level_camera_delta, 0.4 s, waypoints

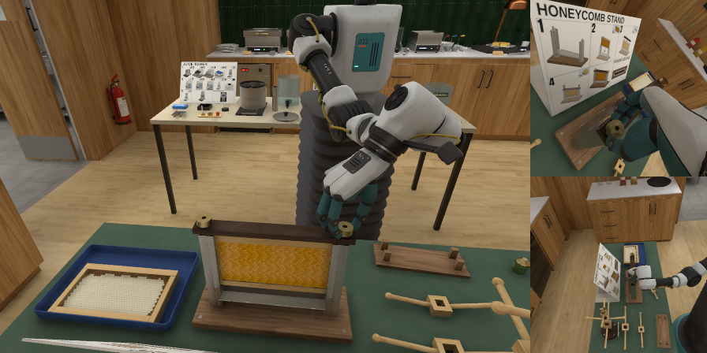R 138 349 421, 0 100 0, -95 1 -33, 24, tips 15 27 124, 24 66 125, 6 66 125, -10 43 56, -22 42 51. Base. Camera 599, -1 50 87, 100 2 0

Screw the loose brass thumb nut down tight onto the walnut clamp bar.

R500500500499402500516t500492500i500507500m500508500r500498504l500499504 B500500500
